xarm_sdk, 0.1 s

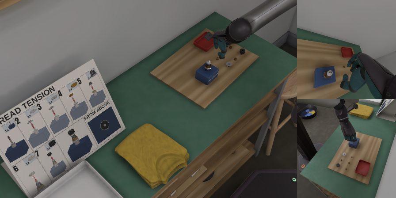R 543 -29 121, 0 1 -100, 81 -59 0, 15, tips 17 26 106, 17 68 107, 6 44 75, -10 40 66, -21 39 59. Base. Camera -57 991 1186, 45 -46 -76, -72 -69 0
arm.set_servo_cartesian([542.5, -29.2, 120.7, -179.8, -0.3, 54.1])
arm.set_gripper_position(132)
arm.move_thumb(16.8, 26.1, 106.0)
arm.move_index(17.3, 68.2, 107.3)
arm.move_middle(6.1, 43.8, 74.6)
arm.move_ring(-9.8, 40.4, 65.9)
arm.move_little(-21.0, 39.0, 59.3)
base.move(0.0, 0.0, 0.0)

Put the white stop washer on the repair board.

arm.set_servo_cartesian([547.1, 6.2, 118.9, -179.7, -0.3, 42.6])
arm.set_gripper_position(134)
arm.move_thumb(16.7, 25.6, 106.4)
arm.move_index(17.3, 68.4, 107.4)
arm.move_middle(6.0, 43.9, 74.8)
arm.move_ring(-9.9, 40.8, 65.9)
arm.move_little(-20.7, 39.0, 59.3)
base.move(0.1, 0.1, 0.0)
